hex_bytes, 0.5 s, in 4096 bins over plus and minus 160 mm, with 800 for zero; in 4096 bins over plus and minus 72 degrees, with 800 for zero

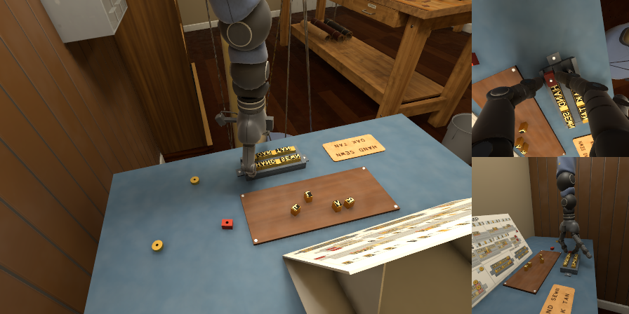R 1 481 489, -2 100 0, 24 0 97, 73, tips 0 -25 177, 15 16 178, -15 125 156. Base. Camera 528, -7 68 73, 100 10 0

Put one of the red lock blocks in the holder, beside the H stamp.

80080080080080080079A80084081980083E823800800800800800800
